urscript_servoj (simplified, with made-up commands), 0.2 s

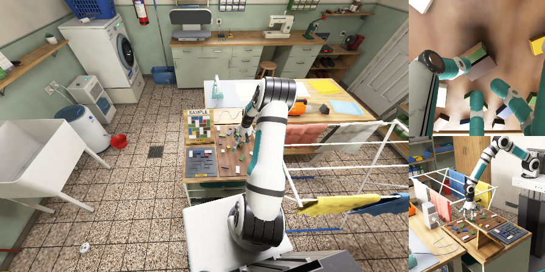R joints 25 48 96 0 36 -48, 569 -232 66, 0 0 -100, 92 40 0, 34, tips 0 -25 147, 110 -36 132, 15 20 147, -15 20 147, -113 -37 129. Torso joints 805. Base. Camera 17 167 885, 61 -15 -78, -24 -97 0
servoj([0.4278, 0.8305, 1.6781, -0.0018, 0.6299, -0.8364])
rq_move(200)
set_thumb([0.000, -0.025, 0.147])
set_index([0.110, -0.036, 0.132])
set_middle([0.015, 0.020, 0.147])
set_ring([-0.015, 0.020, 0.147])
set_little([-0.113, -0.037, 0.129])
set_torso([0.805])
set_base([0.000, 0.000, 0.0000])

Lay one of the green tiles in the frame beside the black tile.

servoj([0.4415, 0.8620, 1.6874, -0.0019, 0.5906, -0.8498])
set_index([0.113, -0.037, 0.129])
set_ring([-0.015, 0.021, 0.147])
